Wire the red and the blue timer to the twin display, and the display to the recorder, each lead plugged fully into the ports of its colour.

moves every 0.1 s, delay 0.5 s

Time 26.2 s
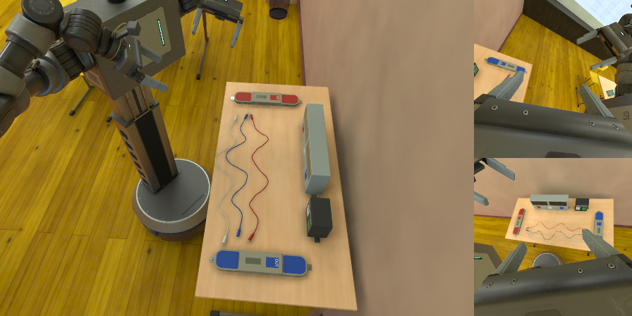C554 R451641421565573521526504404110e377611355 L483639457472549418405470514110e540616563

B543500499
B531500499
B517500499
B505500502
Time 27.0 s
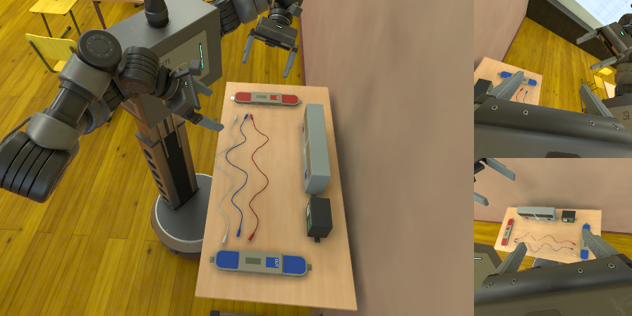C554 R487642389565573521526505404110e411611326 L520640425471550418406470514110e574616533

R506501499 L506501499e495493506 B500500555
Le496494505 B500500562
B500500569
R497499503 Le497496503 B500500575
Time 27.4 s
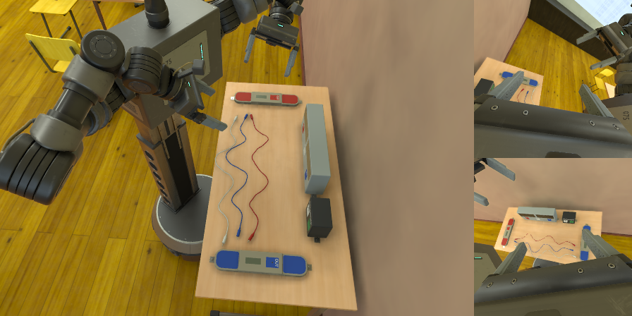C554 R488641391565573523529504404110e416611324 L520639428474550417405470512110e574616536

L498500502 B500500579
B500500580
B500500581
B500500578
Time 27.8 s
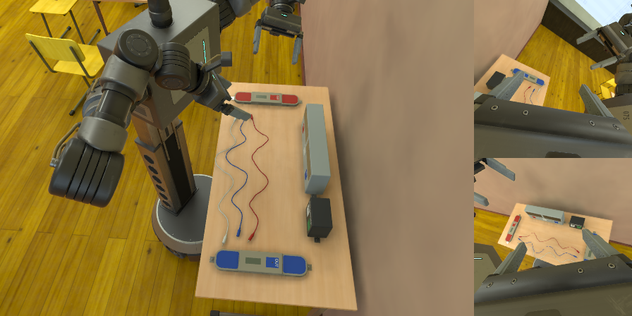C554 R500642398561573531541505409110e439611324 L527640439485550415405470499110e560613558

B500500575
B500500568
B500500562
B500500553
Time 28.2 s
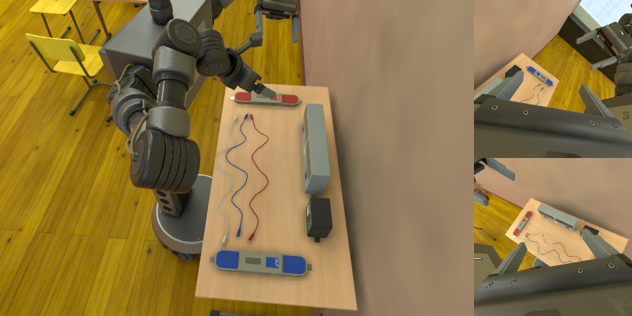C554 R516641418551573545562504422110e473611329 L531639464507550414408470475110e536612586

B500500544
Le504504499 B500500533
R500500498 L500500498 B500500522
Le507507499 B500500510
